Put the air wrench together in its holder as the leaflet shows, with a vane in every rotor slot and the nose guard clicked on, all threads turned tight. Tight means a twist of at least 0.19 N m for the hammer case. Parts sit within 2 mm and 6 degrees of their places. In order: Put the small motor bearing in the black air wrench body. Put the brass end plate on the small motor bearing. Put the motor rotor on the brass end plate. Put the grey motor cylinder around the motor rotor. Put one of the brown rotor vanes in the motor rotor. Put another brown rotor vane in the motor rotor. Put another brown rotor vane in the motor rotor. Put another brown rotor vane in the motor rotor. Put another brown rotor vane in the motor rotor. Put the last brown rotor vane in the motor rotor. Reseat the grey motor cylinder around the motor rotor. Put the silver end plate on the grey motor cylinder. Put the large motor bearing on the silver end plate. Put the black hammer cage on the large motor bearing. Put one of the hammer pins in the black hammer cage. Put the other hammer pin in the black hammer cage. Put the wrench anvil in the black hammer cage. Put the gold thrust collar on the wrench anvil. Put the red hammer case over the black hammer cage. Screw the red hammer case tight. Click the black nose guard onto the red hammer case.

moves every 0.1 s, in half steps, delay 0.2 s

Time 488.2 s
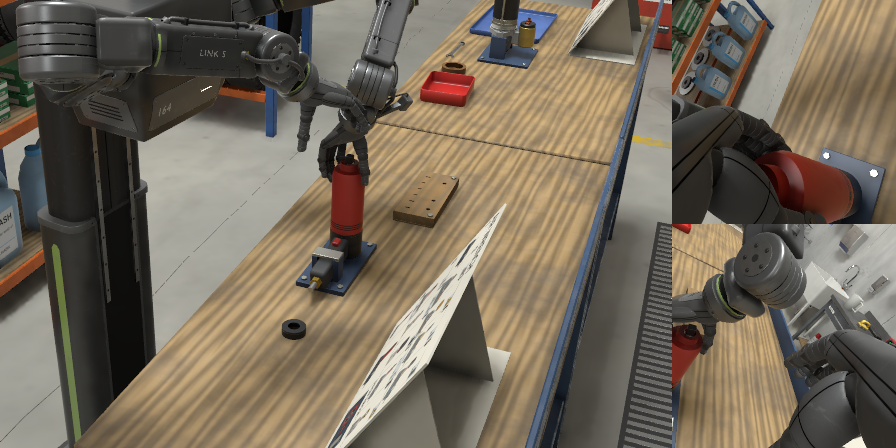C530 R498651586511599513582484554081t513489603i518589604m503589605r490588602l476585587e414597525 L509691632514597479558475422052t517493605i518429605m504427605r490432602l477431592e523606683

R486544487498502502500t499516501i500489501m500488500r500488500l500492504 Lt501500500i500501500m500501500r500501500
R482578478495502503500t499515501i500488501m500488500r500488500l500489504 L492500497498502498500t500501500i500499500m500499500r500499500l500499500
R476604473493502505500t500505500i500492499m500488500r500489500l500495502e507548481 Lt498501500i500498500m500498500r500498500l500498500
R475620471493502507500t500504500i500498499m500495500r500495500l500497501e509570475 L496482497t497501500i500498500m500498500r500497500
R475626469493502507500t500502500i500497500m500496500r500496500l500499500e507582475 L496452499500500498500t498501500i500498500m500497500r500496500l500497500e489468506
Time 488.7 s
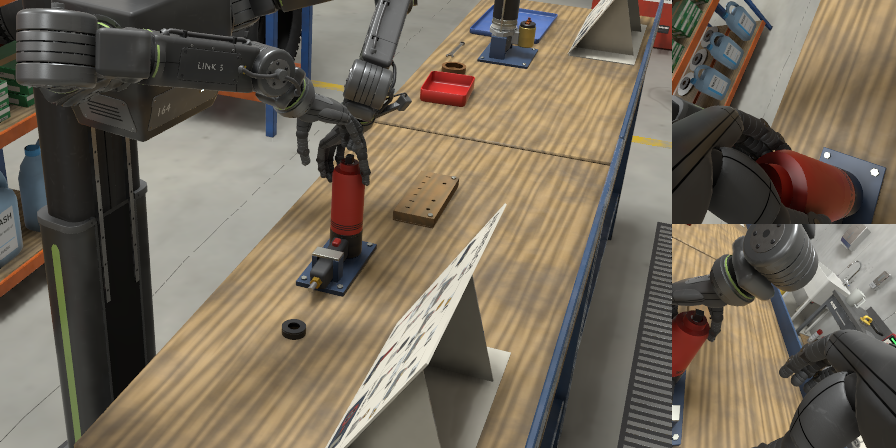C530 R497659584510599512583485554060t512505605i517577606m503578605r490578602l477576591e414599525 L508691632515597479557474422057t520496604i519427605m504426605r490431602l476430592e523606683

R477628469493504507500t500504500i500499500m500499500e506580479 L499422504500496500500t496508500i499492500m500492500r500489500l500490498e479444517
R475626471493504507500t500508500i500496500m500498500l500499500e504584480 L501404506498486502500t496508500i499491500r500489500l500490497e472434530
R475626471491504506500t500501500i501500500m500499500e503582484 L506410511497474506500t496505500i499494500m500497500e476450542
R475626471491502506500t500498500i500498500e504576491 L510430514494464509500i499499500e485474550
R477628469491502504500e505570495 L513452517494458513500e493496552
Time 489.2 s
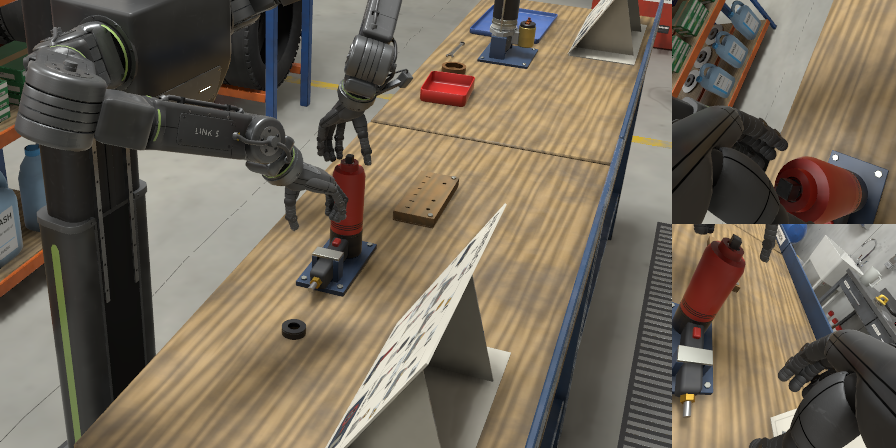C530 R492685577505600507585492553050t513511605i517573605m503572605r490572602l477574592e415614520 L508679632515597479560474424074t515504605i518418605m503418605r490419602l476420590e521599686

R477628471491502504500 L513468519496454513500t499499500i500501500l500499500e497504552
R478620474493502505500 L513476519496454513500e497508548
R483604481493502505500 L511482518496454513500e497512548
R488578488 L511484518494454513500e499520553
R492544497 L511486520494454513500e499524553
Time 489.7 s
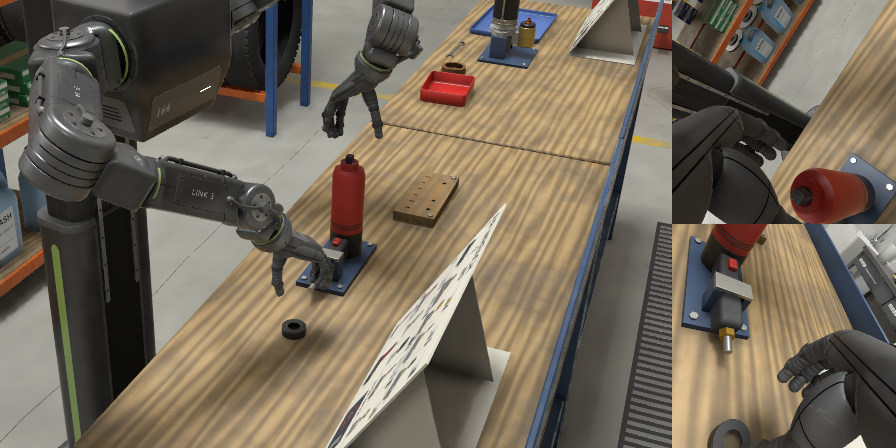C530 R487712571501600501585499552052t513507605i517572605m503572605r490572602l477574592e416629518 L511670635513597480582478447072t513503605i518418605m504418605r490418602l476418589e518596697

L513486521496454513500
R498502502 L513488521496454513500
L513490519496454511500
L511492516496452511500
L511492516496454511500
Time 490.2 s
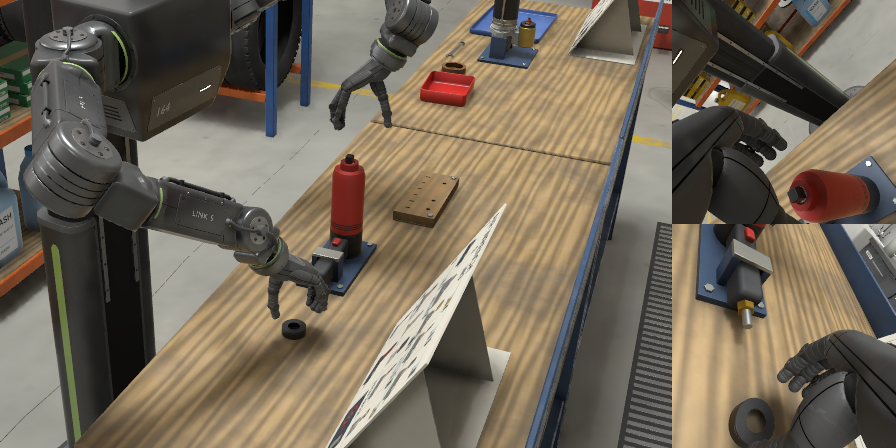C530 R486720570500600499586500551052t512507605i517572605m503572605r490572602l477574592e417635519 L514667639511597480597486482072t513503605i518418605m504418605r490418602l476419589e517601710

L511492518496454511500
L511492518496454511500e489536551
L511492520498454512500e487538552
L513494519498454514500e487542550
L513494519496454513500e486544546
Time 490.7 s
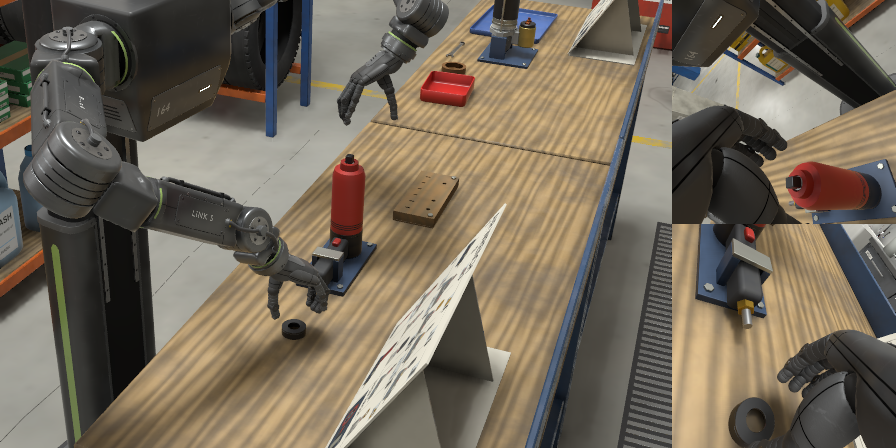C530 R486720570500600499586500551052t512507605i517572605m503572605r490572602l477574592e417635519 L517666642509598480599493512072t513503605i518418605m504418605r490418602l476419589e515605719

L511494518496452511500
L511494518498452512500
L511494518498454512500
L511496518498454512500e476532540
L511496516498454512500
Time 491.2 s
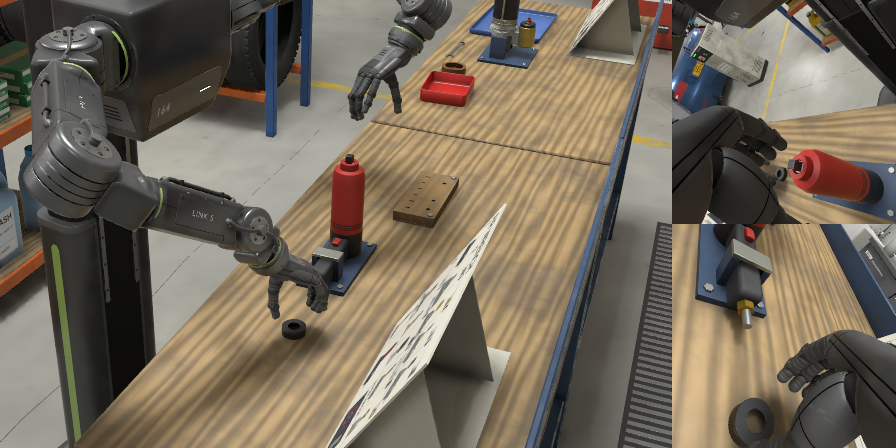C530 R486720570500600499586500551052t512507605i517572605m503572605r490572602l477574592e417635519 L520664647507598481588503548072t513503605i518418605m504418605r490418602l476419589e510614731

L511496518498454512500
L511494516498454512500
L511494518498454512500
L511494518498452510500
L511494518498452510500
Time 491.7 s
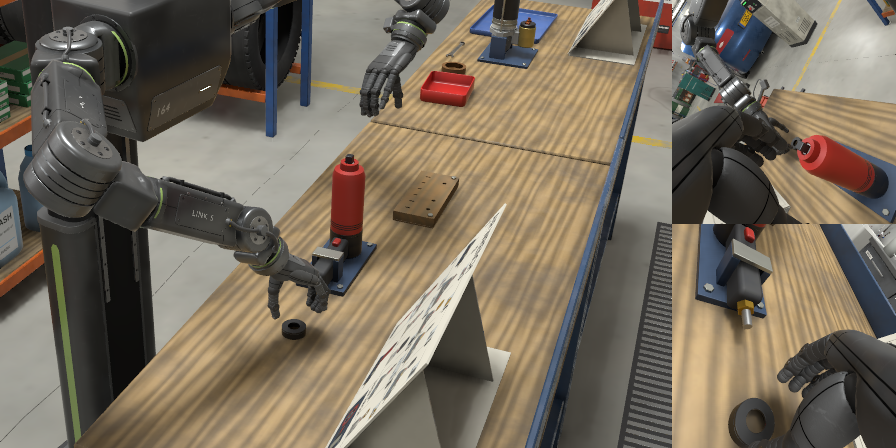C530 R486720570500600499586500551052t512507605i517572605m503572605r490572602l477574592e417635519 L523664650504598482566511574072t513503605i518418605m504418605r490418602l476419589e504620739

L511494518500454512500
L511494516500454512500
L511496516500454512500
L511496516498454510500
L509494518500454510500
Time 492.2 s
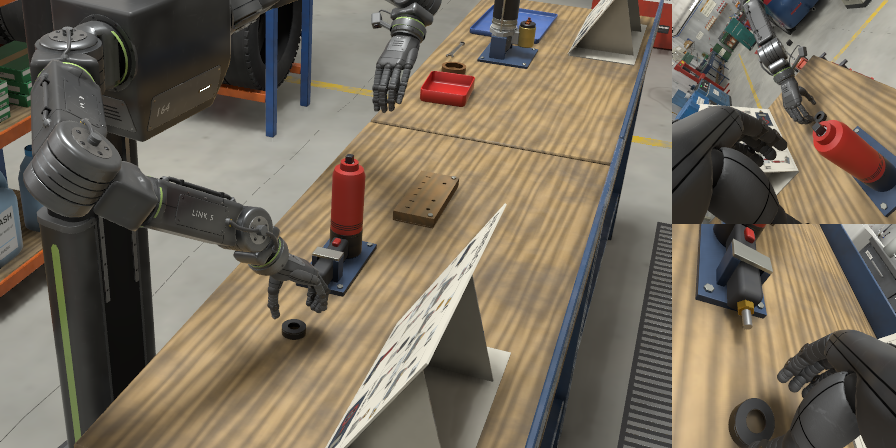C530 R486720570500600499586500551052t512507605i517572605m503572605r490572602l477574592e417635519 L526663654502598482536516592072t513503605i518418605m504418605r490418602l477419589e498626746

L511494518500452510500
L509494518500452510500
L511494516500452512500
L511494516500454510500
L511494516500454510500
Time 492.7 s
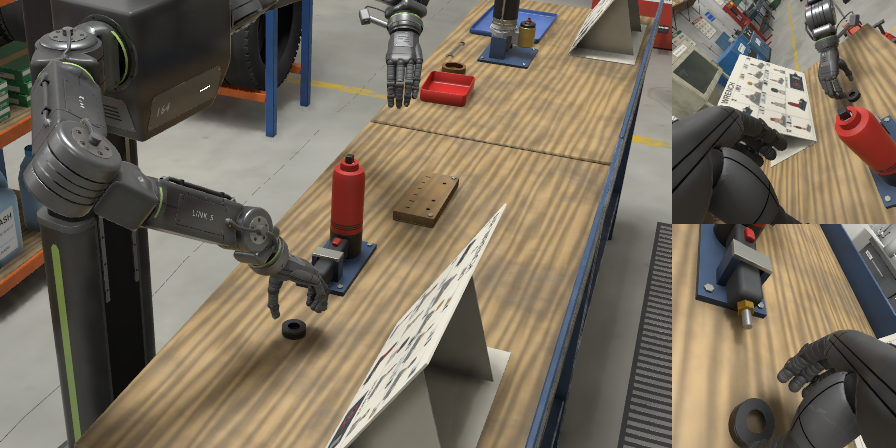C530 R486720570500600499586500551052t512507605i517572605m503572605r490572602l477574592e417635519 L528662657500599483501517598072t513503605i518418605m504418605r490418602l477419589e492631750

L508496514501462508500
hold
hold
hold
hold
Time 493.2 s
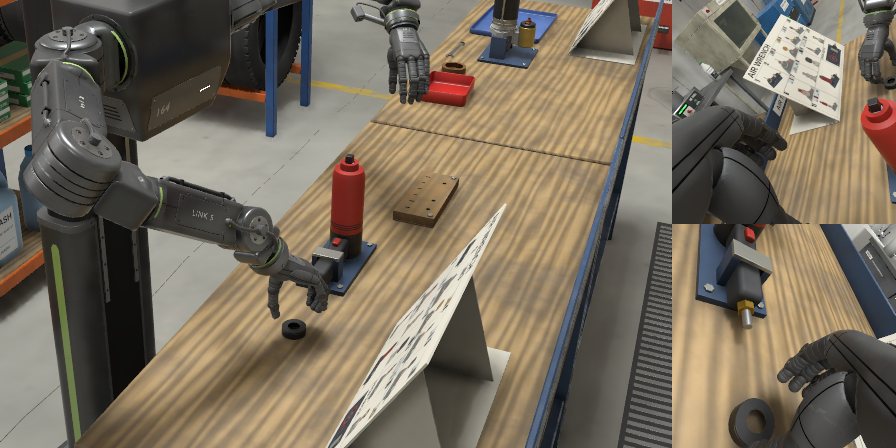C530 R486720570500600499586501551052t512507605i517572605m503572605r490572602l477574592e417635519 L530661660499599483478516596072t513503605i518418605m504418605r490418602l477419589e488633752

L498498500500500500500
hold
R498510500 L498498502
R498530500
R498546500502500498500
R498548500
R498538500
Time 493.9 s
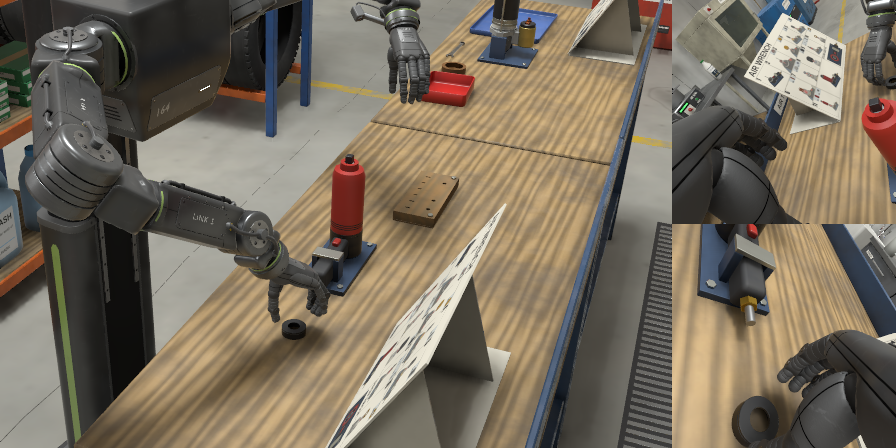C530 R486724570500600500586500551052t512507605i517572605m503572605r490572602l477574592e418638519 L530661660499599483477516596072t513503605i518418605m504418605r490418602l477419589e488633752

hold
hold
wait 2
R498500500t500504500i500495500m500495500r500495500l500495500
hold
Rt500504500i500495500m500495500r500495500l500495500
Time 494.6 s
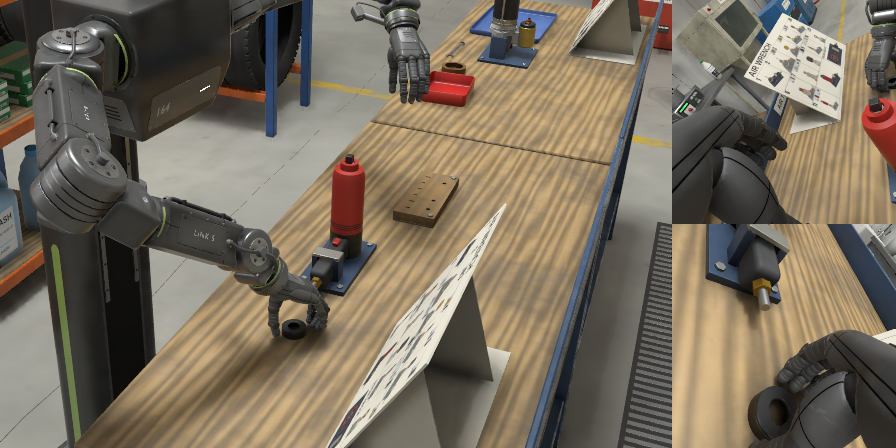C530 R486728570500600500586499551052t512507605i517572605m503572605r490572602l477574592e418642520 L530661660499599483477516596072t513503605i518418605m504418605r490418602l477419589e488633752

Rt500504500i500495500m500495500r500495500l500495500
Rt500504500i500495500m500495500r500495500l500495500
Rt500504500i500495500m500495500r500495500l500495500
Rt500504500i500495500m500495500r500495500l500495500
Rt500500499i500499500m500499500r500495500l500495500
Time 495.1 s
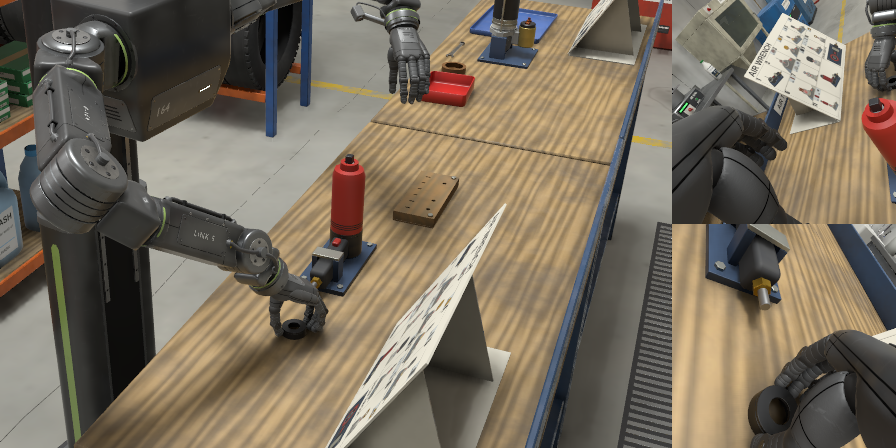C530 R486729570500600500586499551039t513513605i517564605m503564605r490564602l477565592e418642520 L530661660499599483477516596072t513503605i518418605m504418605r490418602l477419589e488633752

Rt501514498i500494499m500497499r500496500
Rt502528492i500487496m500494497
Rt504537486i500481494m500490496
Rt503534487
R501486508t503534487i499478493m501486496r500498500l500498500
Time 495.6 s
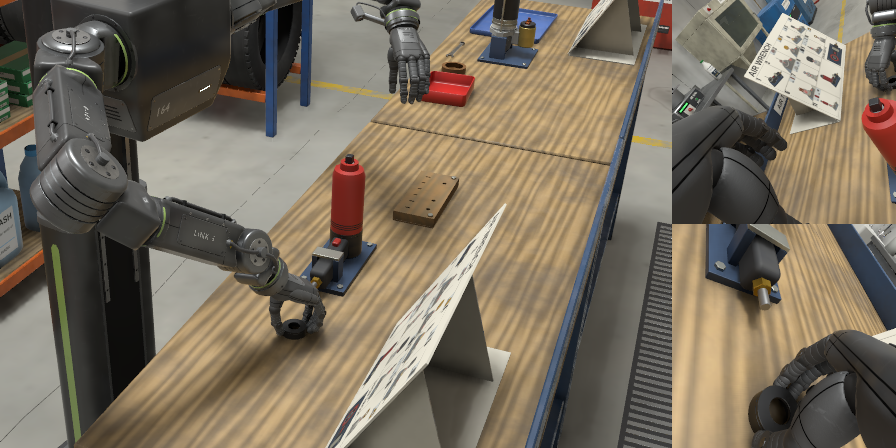C530 R486729570500600500586499551034t513516604i518562605m503562605r490558602l477559592e418642520 L530661660499599483477516596072t513503605i518418605m504418605r490418602l477419589e488633752

R504462521t503533488
R513436543
R521416567
R527406586
R530402595e564468520
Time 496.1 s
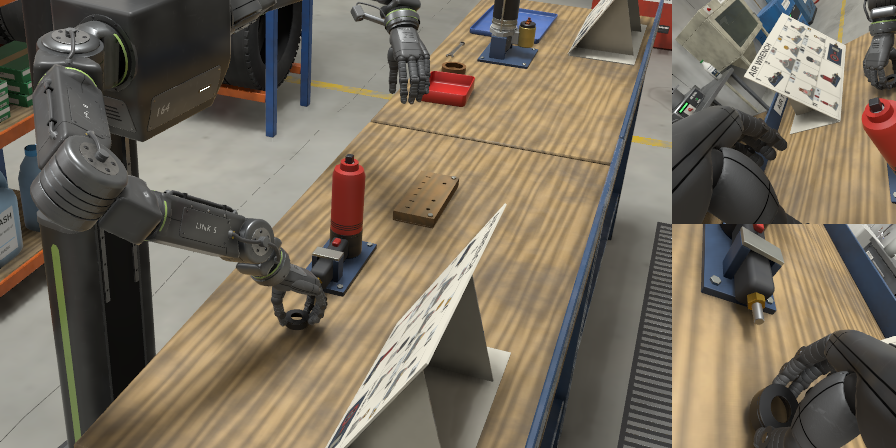C530 R488722574501600500586499551033t513517604i519562605m503563605r490556602l477557592e420639520 L530661660499599483477516596072t513503605i518418605m504418605r490418602l477419589e488633752

R531402597
R531402597
R531402597
R531402597
R531402597e582446551
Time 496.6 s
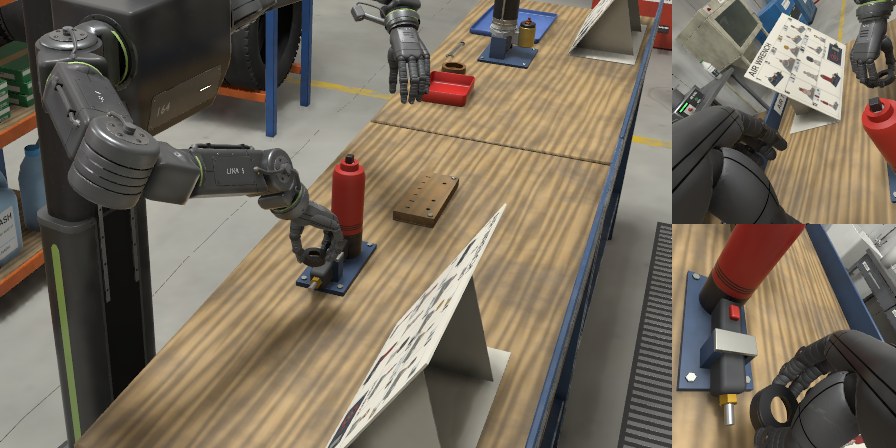C530 R495702593500600500586500551033t513517604i519562605m503563605r490556602l477557592e434632525 L530661660499599483477516596072t513503605i518418605m504418605r490418602l477419589e488633752

R531402597
R531402597
R529402597
R529408599t504534487
R531416601
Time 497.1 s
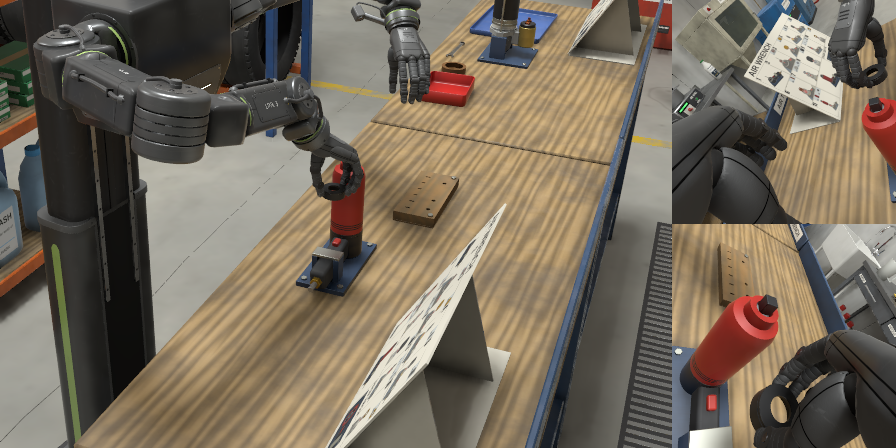C530 R502682614500600500586500551033t513517604i519562605m503563605r490556602l477557592e451621537 L530661660499599483477516596072t513503605i518418605m504418605r490418602l477419589e488633752

R525452586e554470573
R516506556e538500549
R506540525
hold
R498518500
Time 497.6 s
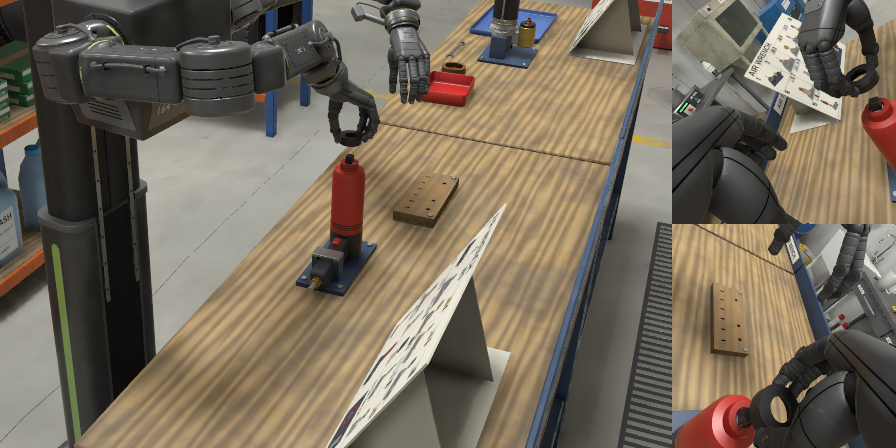C530 R508672631500600500586500551033t513517604i519562605m503563605r490556602l477557592e461616549 L530661660499598483477516596072t513503605i518418605m504418605r490418602l477419589e488634752

R496504497
hold
hold
R494502499496500497500
R492504499494500497500
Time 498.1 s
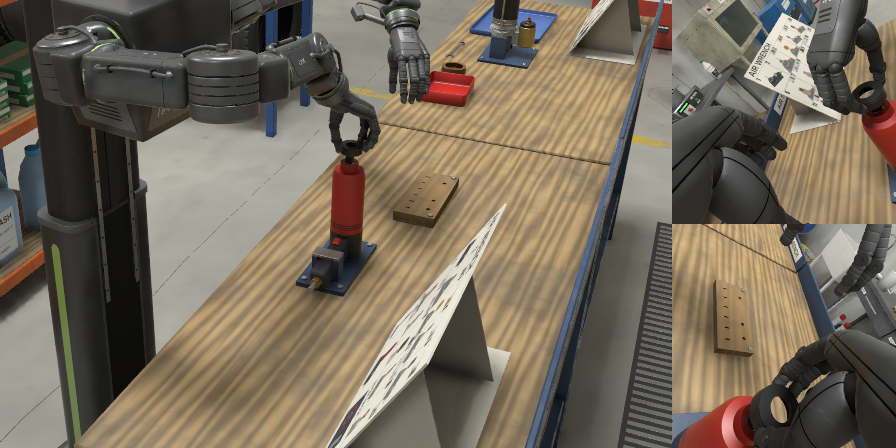C530 R508675632500600500586500551033t513517604i519562605m503563605r490556602l477557592e461618549 L530661660499598483477516596072t513503605i518418605m504418605r490418602l477419589e488634752

R492504499
hold
Rt505534487
hold
hold
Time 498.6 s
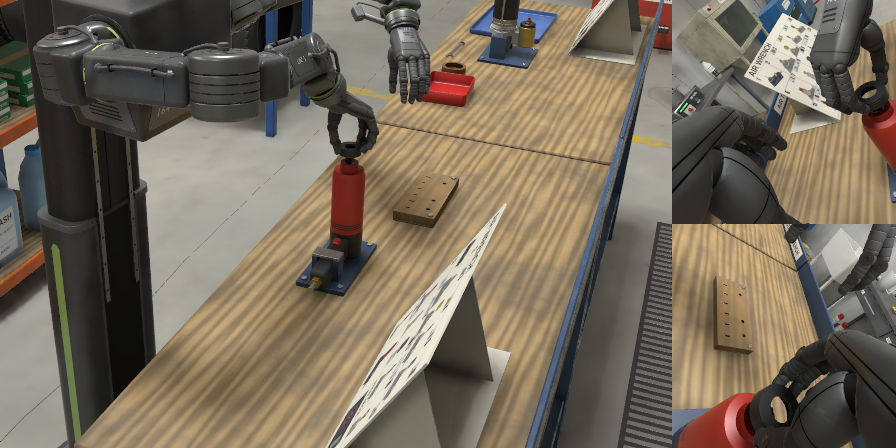C530 R507676631502600498586500551033t513517604i519562605m503563605r490556602l477557592e462618550 L530661660499599483477516596072t513503605i518418605m504418605r490418602l477419589e488634752

R498500498498500498500
R498504498
R496514499
R496524499
R496526499
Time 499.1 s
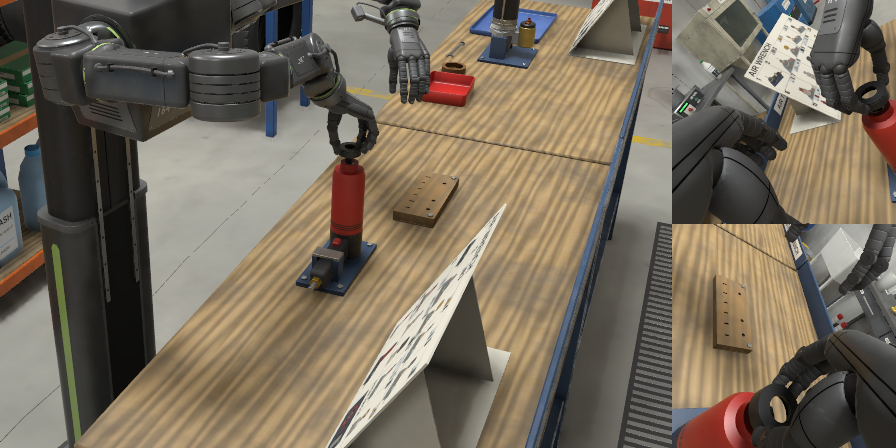C530 R508676631502600497586500551033t514517604i519562605m503562605r490556602l477557592e462618550 L530661660499599483477516596072t513503605i518418605m504418605r490418602l477419589e488634752

R496522499
R496514499
hold
hold
hold
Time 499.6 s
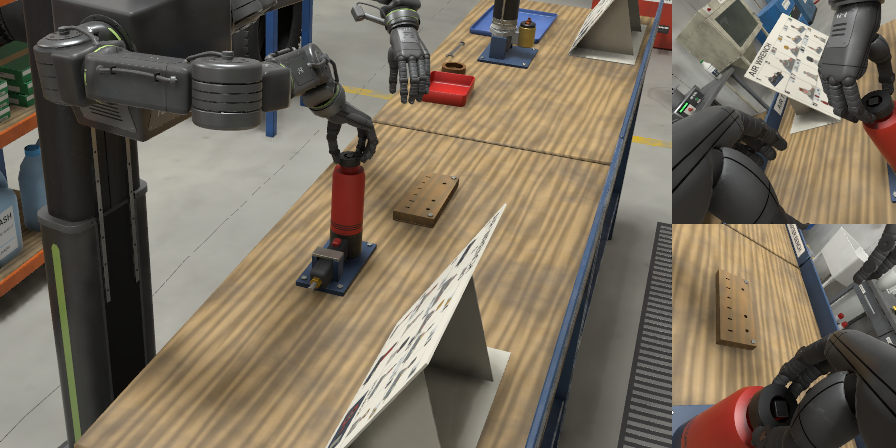C530 R507681631502600497586499551033t514517604i519562605m503562605r490556602l477557592e462621550 L530661660499599483477516596072t513503605i518418605m504418605r490418602l477419589e488634752

hold
hold
R496498499
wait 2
R496502499502500500500t502534487i498478493
R496508497504500503500
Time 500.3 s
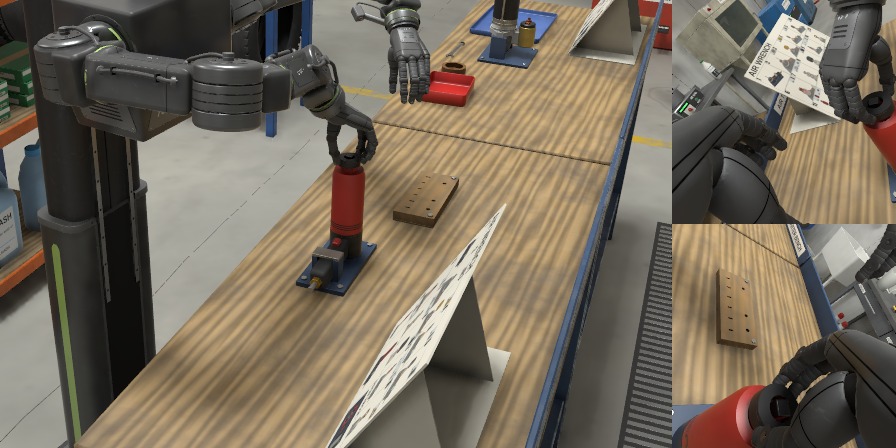C530 R507681631502600497586499551033t514517604i519562605m503562605r490556602l477557592e462621550 L530661660499599483477516596072t513503605i518418605m504418605r490418602l477419589e488634752

R496512497
R496514497
R496514499
R496514499
R496518497
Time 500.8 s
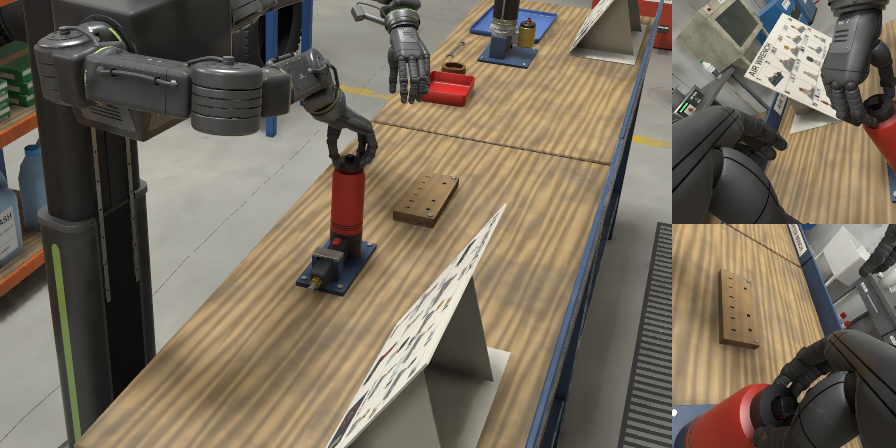C530 R507683631501600499586500552033t513517604i518562605m503562605r490556602l477557592e462623550 L530661660499598483477516596072t513503605i518418605m504418605r490418602l477419589e488634752

R496522497
hold
R496518497t503535486i499479494m501488497
R496510497
R496506497
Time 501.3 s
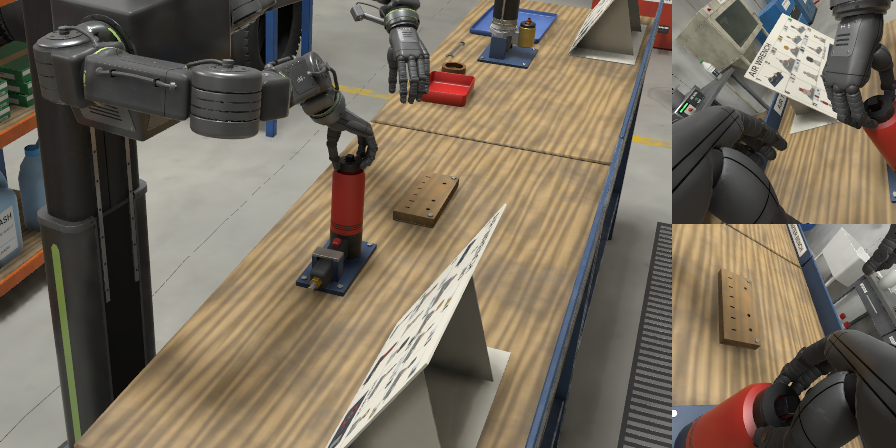C530 R507684631502600499586499552032t513517604i518562605m503562605r490556602l477557592e462624550 L530661660499598483477516596072t513503605i518418605m504418605r490418602l477419589e488633752

R496500497
R496496497
R496490497e500486502
R496488497
R496488497
hold
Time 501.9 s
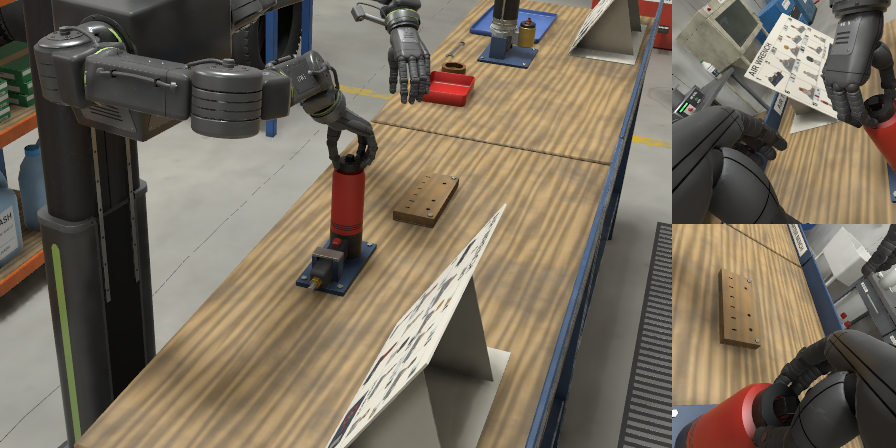C530 R507683631501600499586500552033t513518604i518562605m503563605r490556602l477557592e462623550 L530661660499598483477516596072t513503605i518418605m504418605r490418602l477419589e488634752

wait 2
Rt501518495i500488498m500493498
Rt500499500i500499500m500499500
Ri500501500m500501500r500501500l500501500
Rt500499500i499501500m500501500r500502500l500502500
Rt500499500i499502500m500502500r500503500l500503500
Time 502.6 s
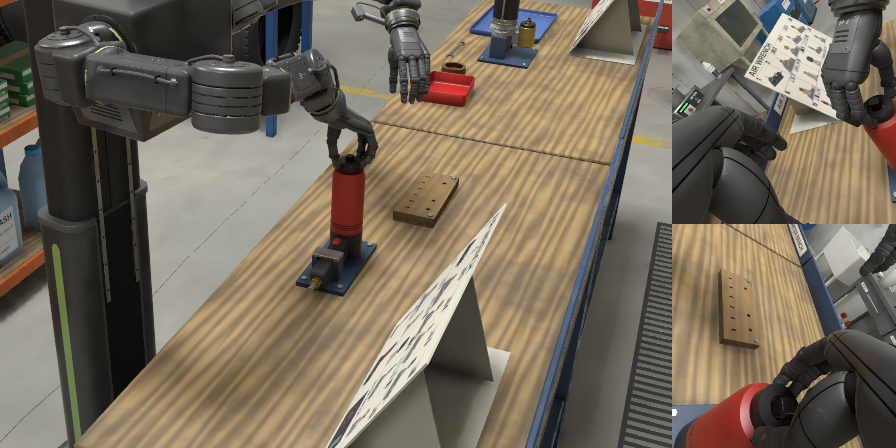C530 R507682631501600499586500552036t514516604i518564606m503565606r490556602l477557592e462622550 L530661660499598483477516596072t513503605i518418605m504418605r490418602l477419589e488634752

R496498499t500498500i500502500m500503500r500504500l500504500
R496480499t499491499i500508499m500508499r500512500l500513500
R496458499t499491500i500509499m500508499r500512500l500514500
R491436496i500505500m500504499r500510500
R483428493t500498500i500500501m500499500
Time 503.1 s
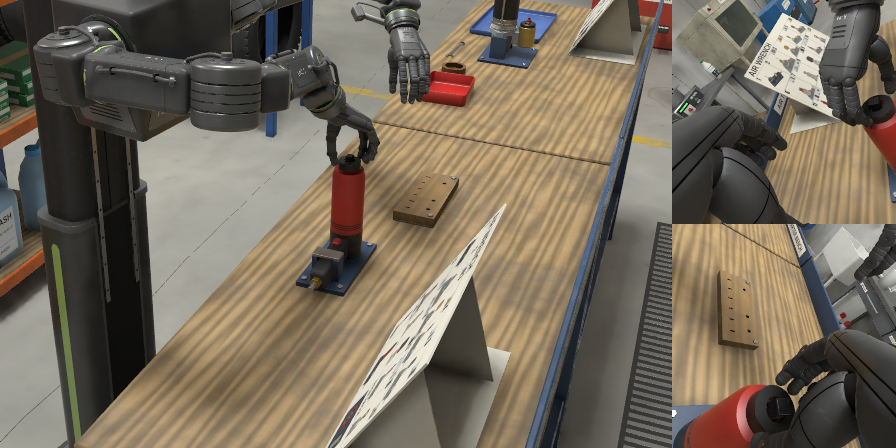C530 R507680631501600499586500551048t513511604i518570605m503571606r490565602l476567592e462621550 L530661660499599483477516596072t513503605i518418605m504418605r490418602l477419589e488634752

R462430485i500498500m500498500
R441438477
R422446468e454460461
R415454464500500500500e449462458
R417460467
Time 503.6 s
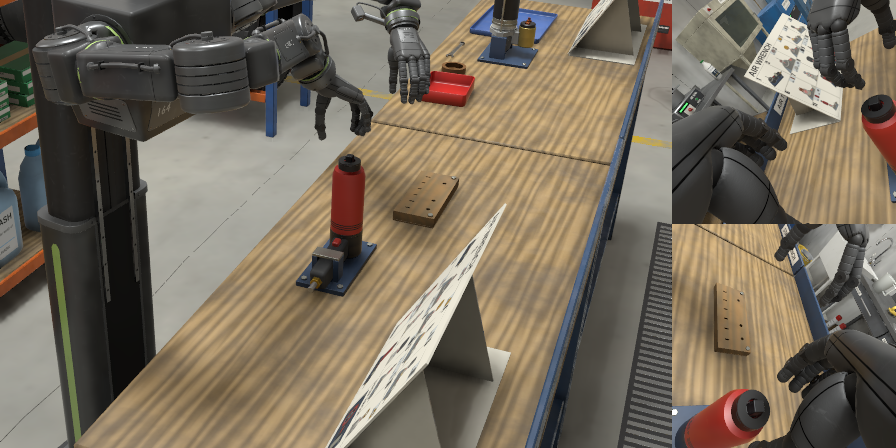C530 R501667629502600499586499551053t513507604i518572605m503572605r490572602l476574592e458613546 L530661660499598483477516596072t513503605i518418605m504418605r490418602l477419589e488634752

R426466471
R451478481
R473490489
hold
hold
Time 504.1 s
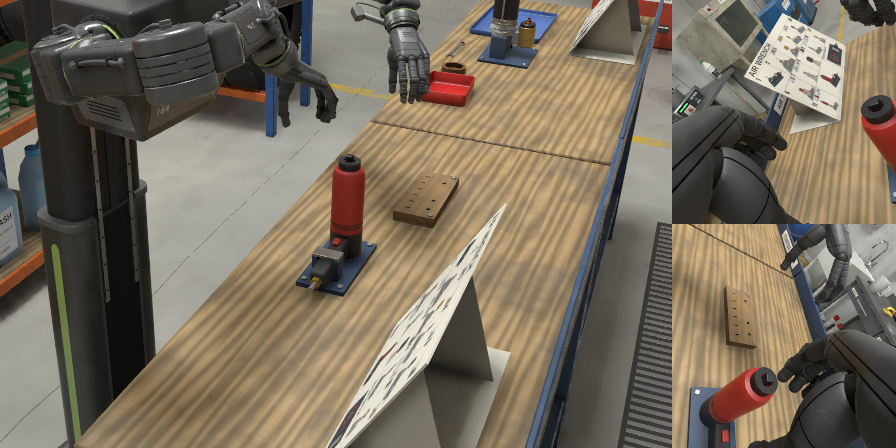C530 R487659623502600499586499551053t513507604i518572605m503572605r490572602l476574592e447607538 L530661660499598483477516596072t513503605i518418605m504418605r490418602l477419589e488633752

hold
hold
hold
R496498499
hold
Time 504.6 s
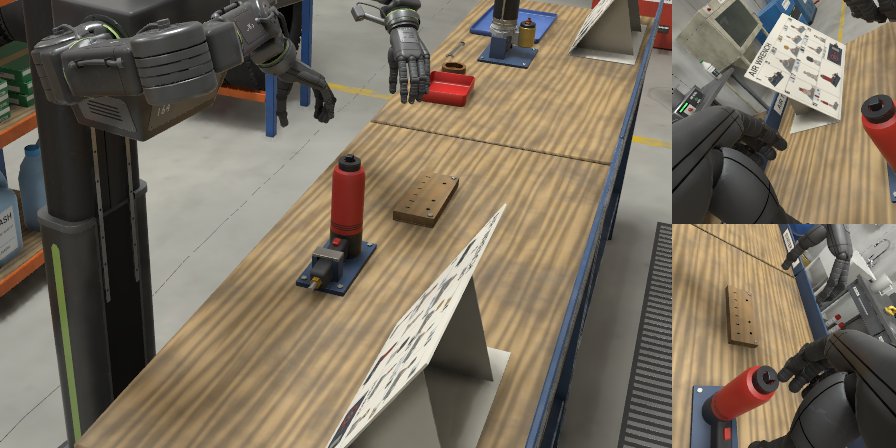C530 R487659622501600499586499551053t513507604i518572605m503572605r490572602l476574592e447607538 L530661660499599483477516596072t513503605i518418605m504418605r490418602l477419589e488633752

hold
hold
hold
hold
hold
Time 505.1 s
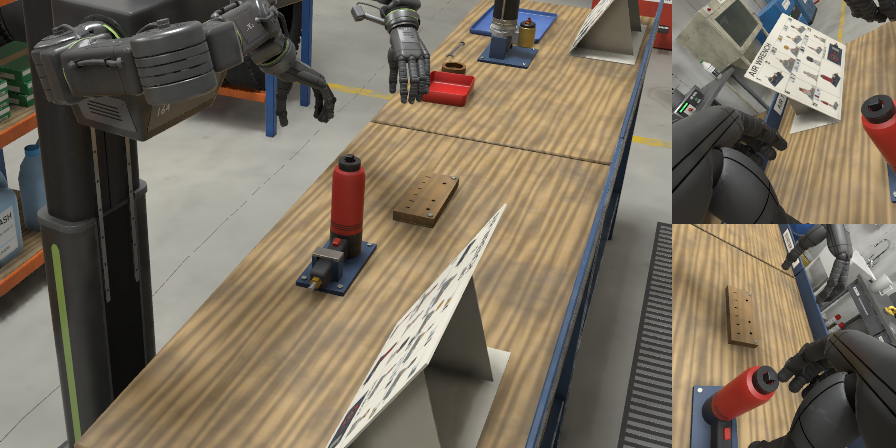C530 R487659623501600499586500551053t513507604i518572605m503572605r490572602l476574592e447606538 L530661660499598483477516596072t513503605i518418605m504418605r490418602l477419589e488633752

done
